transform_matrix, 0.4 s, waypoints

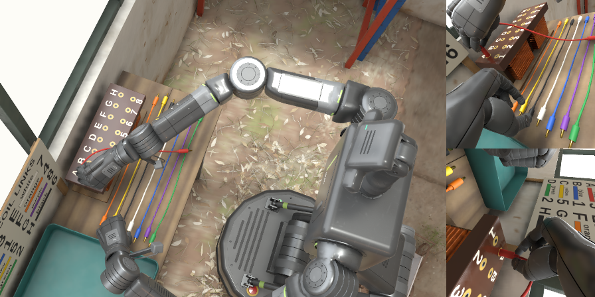R 698 128 162, 79 -3 -62, 4 100 0, 0, tips 15 38 124, 16 57 126, 6 45 68, -10 42 59, -22 40 54. L 542 223 93, -5 -24 -97, -71 69 -14, 8, tips 15 -30 124, 16 -63 125, 6 -44 74, -10 -40 66, -22 -39 60. Base. Camera 341 439 1509, 1 -35 -94, -94 -32 10
right matrix: -0.616 0.037 0.787 0.698 0.026 0.999 -0.027 0.128 -0.787 0.004 -0.617 0.162; gripper: 0.000; thumb: 0.015 0.038 0.124; index: 0.016 0.057 0.126; middle: 0.006 0.045 0.068; ring: -0.010 0.042 0.059; little: -0.022 0.040 0.054
left matrix: -0.702 -0.710 -0.047 0.542 -0.681 0.690 -0.245 0.223 0.206 -0.140 -0.968 0.093; gripper: 0.008; thumb: 0.015 -0.030 0.124; index: 0.016 -0.063 0.125; middle: 0.006 -0.044 0.074; ring: -0.010 -0.040 0.066; little: -0.022 -0.039 0.060
base: 0.000 0.000 0.000

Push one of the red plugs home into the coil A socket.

right matrix: -0.614 0.039 0.789 0.646 0.027 0.999 -0.028 0.129 -0.789 0.004 -0.614 0.189; gripper: 0.010; thumb: 0.015 0.030 0.124; index: 0.015 0.063 0.125; middle: 0.006 0.044 0.073; ring: -0.010 0.040 0.066; little: -0.022 0.039 0.059
left matrix: -0.697 -0.716 -0.040 0.541 -0.689 0.684 -0.241 0.223 0.200 -0.141 -0.970 0.094; thumb: 0.015 -0.031 0.123; middle: 0.006 -0.043 0.075; little: -0.021 -0.039 0.060
